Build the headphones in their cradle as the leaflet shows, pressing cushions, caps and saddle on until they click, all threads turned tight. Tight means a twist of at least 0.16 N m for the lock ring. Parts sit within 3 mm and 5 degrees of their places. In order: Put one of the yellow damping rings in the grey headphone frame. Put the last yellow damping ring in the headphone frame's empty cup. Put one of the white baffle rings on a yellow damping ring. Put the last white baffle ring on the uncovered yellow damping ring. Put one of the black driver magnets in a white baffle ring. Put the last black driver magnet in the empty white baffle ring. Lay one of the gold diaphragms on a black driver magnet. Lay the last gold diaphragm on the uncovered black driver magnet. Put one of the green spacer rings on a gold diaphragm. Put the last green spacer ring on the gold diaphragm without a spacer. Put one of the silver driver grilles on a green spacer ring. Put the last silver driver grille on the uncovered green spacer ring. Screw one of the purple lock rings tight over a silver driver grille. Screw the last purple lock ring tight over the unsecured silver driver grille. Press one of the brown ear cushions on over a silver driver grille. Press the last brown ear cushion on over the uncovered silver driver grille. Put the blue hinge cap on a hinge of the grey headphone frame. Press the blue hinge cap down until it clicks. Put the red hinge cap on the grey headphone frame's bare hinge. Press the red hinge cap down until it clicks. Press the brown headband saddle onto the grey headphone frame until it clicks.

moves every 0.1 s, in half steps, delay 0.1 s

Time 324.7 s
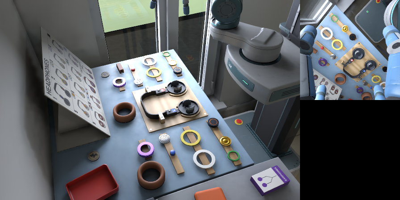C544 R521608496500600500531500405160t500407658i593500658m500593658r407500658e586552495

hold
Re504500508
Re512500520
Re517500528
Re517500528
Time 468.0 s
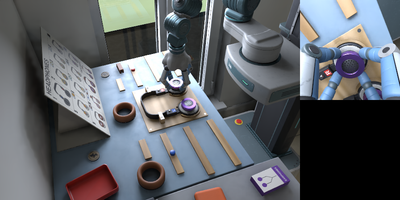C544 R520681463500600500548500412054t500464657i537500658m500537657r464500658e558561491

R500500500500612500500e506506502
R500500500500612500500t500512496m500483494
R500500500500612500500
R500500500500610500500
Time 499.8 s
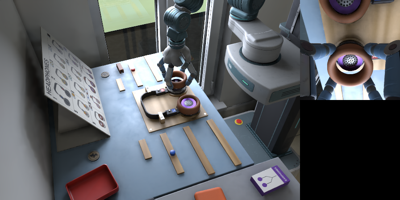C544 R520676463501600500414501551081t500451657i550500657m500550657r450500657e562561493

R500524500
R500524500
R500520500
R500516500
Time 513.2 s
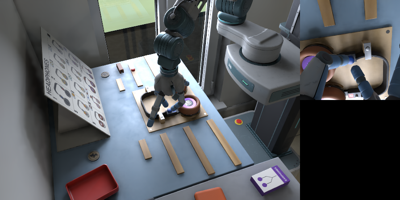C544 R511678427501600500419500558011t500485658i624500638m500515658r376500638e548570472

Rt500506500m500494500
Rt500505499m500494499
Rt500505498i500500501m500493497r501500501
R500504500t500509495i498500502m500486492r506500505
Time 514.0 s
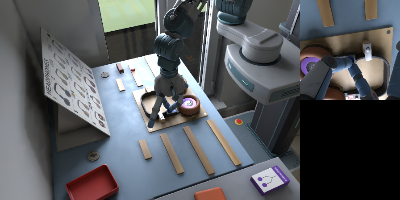C544 R511679427501600500419500558000t500493657i619500642m500508658r382500643e548570471

Rt500511494i495500504m500484490r506500504
R500514500500500500500t500514491i494500504m500478486r507500505
Rt500514492i493500505r505500503
Ri493500505m500479487r506500504
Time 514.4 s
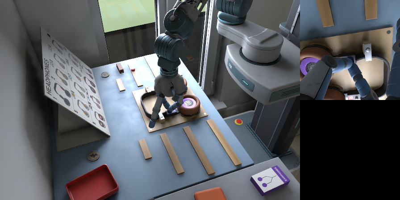C544 R511679427500600500419500558000t500494657i613500647m500507657r389500649e548571471

Ri493500504r506500503
Ri494500504r506500503
R502508500r504500502
R502488500i495500502r505500503
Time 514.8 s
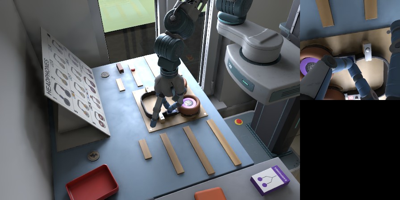C544 R511679427500600500419500559000t500494657i604500653m500507657r397500653e548571471

R500466502i499500500r505500502
R492450512500496500500
R485452526500490500500i499500500r501500500
R471472551500476500500t500506495i504500498m500488491r493500497
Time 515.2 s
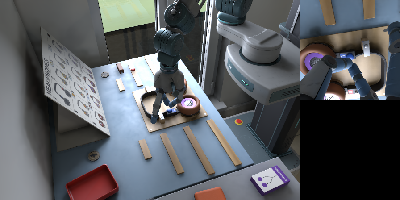C544 R511674428500600500418500558000t500494657i602500654m500507657r402500655e549568473

R458490575500464500500t500492499i514500491m500505498r482500490
R452498589500456500500t500483500i520500487m500517500r476500484e493502544
R448500593500454500500t500483502i519500486m500518502
R450500593500454500500m500514502r489500491
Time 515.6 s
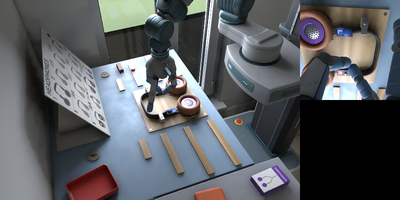C544 R503670442500600500407500537006t500487656i613500647m500511656r387500647e549566482

R450502593500454500500
R450500593502454500500t500499500i502500498
R450500593502454500500
R448500593500452500500
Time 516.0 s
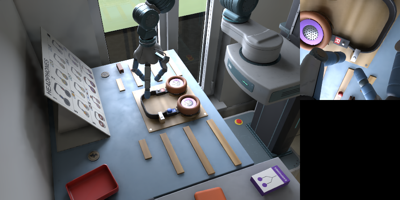C544 R492670462500600500400500504031t500475658i624500638m500525658r377500639e546566491

R448500593500454500500e479516540
R448500593500454500500e479520540
R450502591502454502500e477520536
R454510583502458502500e475522531
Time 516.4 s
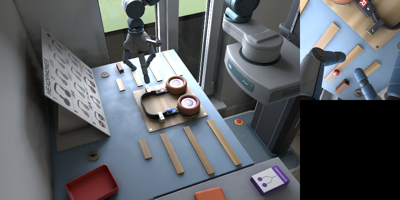C544 R481670482501600499405501470031t500475658i624500638m500525658r376500639e541569499

R460520571500464502500
R475536547500480500500
R487544526
R494532508
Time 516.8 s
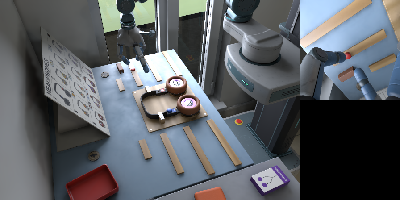C544 R473674497501600499415500447031t500475658i624500638m500525658r376500639e535574505

R498512500502500502500
hold
hold
hold
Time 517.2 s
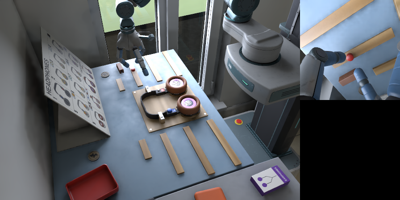C544 R472678498500600500415500447031t500475658i624500638m500525658r376500639e534576505

R500522500
R500542500
R500544500
R500530500
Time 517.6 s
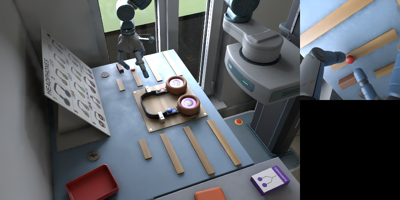C544 R472682498500600500415500447031t500475658i624500638m500525658r376500639e532578505

R502514500
R500504500
hold
Rt500506500m500494500
Rt500504499m500497499
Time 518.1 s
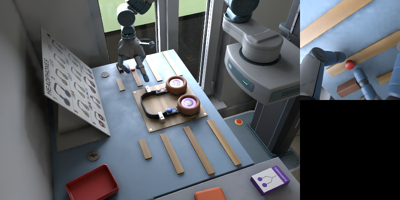C544 R472686498500600500415500447031t500475658i624500638m500525658r376500639e531580505

Rt500505498i497500502m500493497r501500501
Rt500505500i500500501m500495500r500500499
Rt500503501m500497501
Rt500503501m500498501r499500499
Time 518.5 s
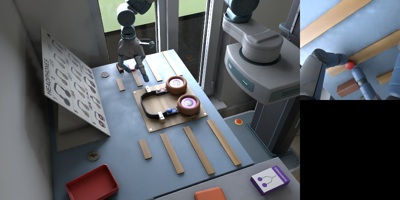C544 R472686498500600500415500447018t500481656i623500639m500519656r377500639e531580505

Rt500499500m500496500
Rt500501500m500499500
Rt500504498m500495498r501500501
Rt500508497i497500503m500492496r506500506
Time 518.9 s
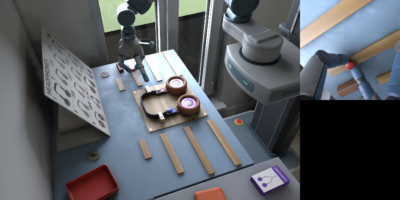C544 R472686498500600500415500447016t500482658i624500638m500517658r376500638e531579505

Rt500509496i493500506m500489494
Ri493500506m500489494r507500506
Ri493500506m500488494r507500505
Ri493500505r507500505
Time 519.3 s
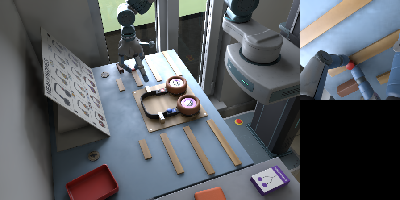C544 R472686498500600500415500447013t500485657i619500643m500516657r381500643e531579505

Ri493500505r507500505
Ri493500505r507500505
R500486500i493500505r507500505
R500462500i494500504r507500504
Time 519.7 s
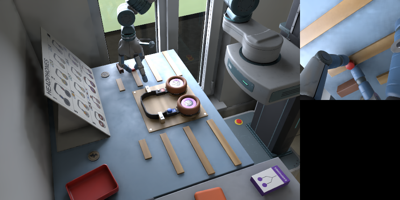C544 R472686498500600500415500447013t500484657i611500649m500516657r390500649e531580505

R504438494500498500500i498500501r504500502
R512426486500496500500
R525436465500486498500i500500499r503500502e540470491
R543462439500472498500i497500501r505500502e538476479
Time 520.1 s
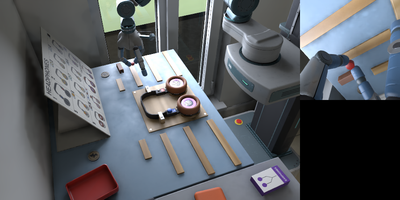C544 R473675496499600500416500446013t500484657i606500652m500516657r396500653e535573505

R556484419500458498500i495500503r504500502
R562496409500452500500i493500504r502500501
R564498407500452500500i494500503r503500501
R566500407500452498500i497500501
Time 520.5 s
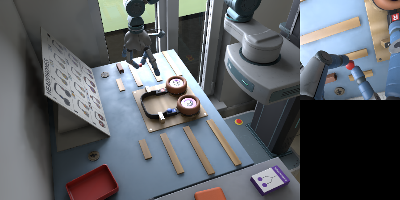C544 R484670481500600500433500425013t500485657i602500654m500516657r400500655e544568499

R562504409500454498500
R558510415500456498500i499500500
R545522433498466500500e513508470
R529540461498482500500
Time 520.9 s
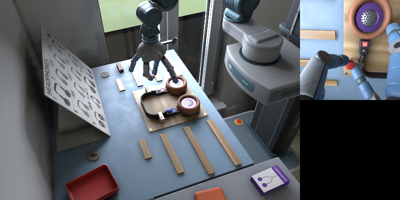C544 R497671462500600501462501407013t500485657i598500655m500516657r403500656e549565491

R514538482
R506520494
R502504498
hold
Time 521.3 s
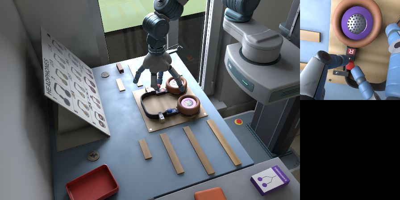C544 R501677456500600500470500405013t500485657i597500656m500516657r403500656e549567487

hold
R498508502
R500514502
R500516502
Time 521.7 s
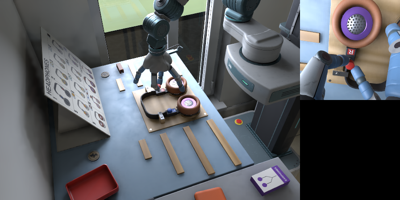C544 R501678457500600500470500405013t500485657i597500656m500516657r403500656e549568487

R500514500
R500514500
R500512500t500506498m500491496
R500508500t500502499m500497499
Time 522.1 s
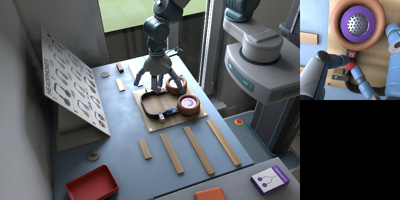C544 R501681457500600500470500405013t500485657i597500656m500516657r403500656e547569487

Rt500499500m500501500
Rt500497500m500503500
Rt500495500m500505500
Rt500493500i512500493m500506500r487500493
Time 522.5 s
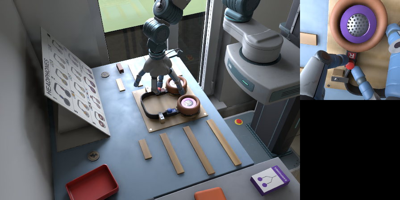C544 R501682457500600500470500405016t500483657i597500656m500518657r403500656e547569486

Ri515500492m500504500r485500492
Rt500497500i519500488r481500489
Ri515500490r484500488
Ri511500491r488500490
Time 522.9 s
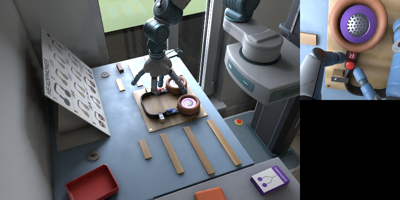C544 R501682457500600500470500405028t500476657i611500648m500523657r389500649e547569486

Ri508500494
Rr496500496
hold
Ri501500499
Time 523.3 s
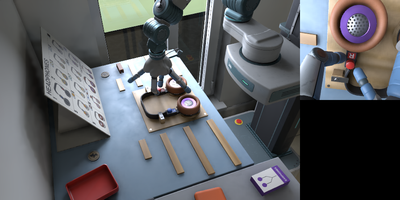C544 R501682457500600500470500405028t500476657i623500639m500523657r377500639e547569486

R500492500
R500476500
R500474498t500505500m500495500
R500486498
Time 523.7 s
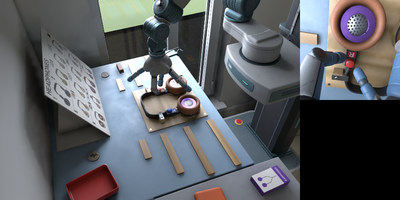C544 R501680457500600500470500405028t500476657i624500638m500523657r376500638e548568487

Rt500505500m500495500
Rt500505500m500495500
Rt500505500m500495500
Rt500505500m500495500
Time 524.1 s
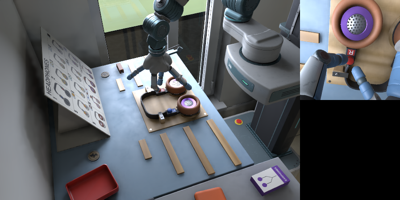C544 R501678457500600500469500405017t500482657i624500638m500518657r376500638e548567487

Rt500505500m500495500
Rt500505500m500495500
Rt500505500m500495500
Rt500505500m500495500
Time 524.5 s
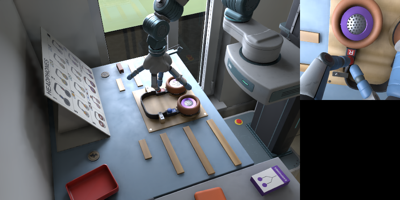C544 R501678457500600500470500405004t500489658i624500638m500512658r376500638e548567487

R500502500t500503500
R500508500t500504498i499500501m500493497r501500501
R500512500t500510495i496500503m500485492r504500504
R500514500t500510494i493500506m500485491r507500506
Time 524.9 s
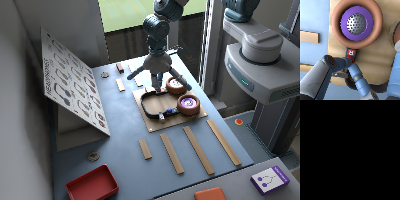C544 R501679457500600500470500405000t500492658i624500638m500509658r376500638e548568487

R500514500t500508496i493500506m500488493
Rt500512493i493500505m500481488r507500505
Rt500513492i493500505m500478486r507500505
Ri493500505r507500505
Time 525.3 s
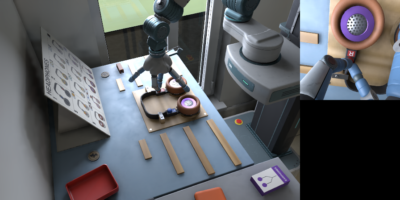C544 R501680457499600500469500405000t500494657i616500645m500508658r383500644e548568487

Ri493500505r507500505
Ri493500505r507500505
Ri493500504r507500504
R500506500i494500503r507500504
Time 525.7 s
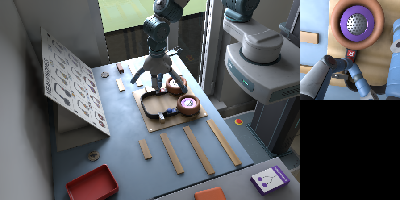C544 R501680457499600500470500405000t500495656i608500650m500508658r391500650e548568487

R500490500i496500502r506500503
R500470500i495500502r506500503
R500458502i495500502r505500503
R500462500i495500502r504500502
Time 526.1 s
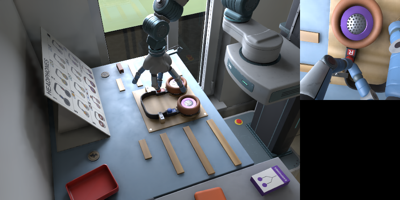C544 R501677457500600500470500405000t500495656i602500654m500508657r399500654e549567487

R500478500
hold
hold
hold
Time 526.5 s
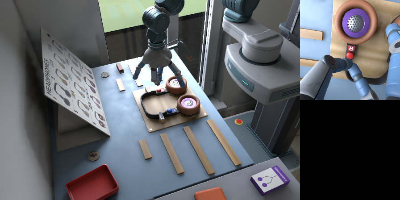C544 R501672457500600500470500405000t500495656i597500655m500508657r403500656e551565489

Rt500509495i496500502m500483489r503500501
Rt500496501m500497497
Rt500471509m500531508
Rt500434508m500561508
Rt500428502m500571504
Rt500444493m500561494
